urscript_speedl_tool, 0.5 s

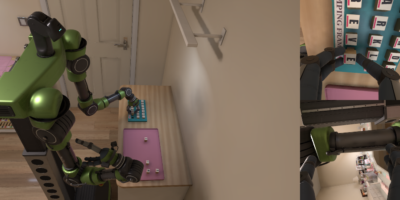R -209 829 518, -97 11 22, 10 99 -3, 126, tips 0 -75 146, 12 74 147, -12 74 147. L -17 1356 1256, -4 100 0, 100 4 6, 17, tips 0 17 144, 12 -17 146, -12 -17 146. Base. Camera 1410, 7 69 72, 100 -10 0

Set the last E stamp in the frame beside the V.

speedl(in_tool([0.000, 0.000, 0.000, 0.00, 0.00, 0.00]), a=5) # right
rq_move(0) # right
set_thumb([0.000, 0.000, 0.000]) # right
set_index([0.000, 0.000, 0.000]) # right
set_middle([0.000, 0.000, 0.000]) # right
speedl(in_tool([0.000, 0.000, 0.025, 0.00, 0.00, 0.00]), a=5) # left
rq_move(251) # left
set_thumb([0.000, 0.000, 0.000]) # left
set_index([0.000, 0.000, 0.000]) # left
set_middle([0.000, 0.000, 0.000]) # left
set_base([0.000, 0.000, 0.000])
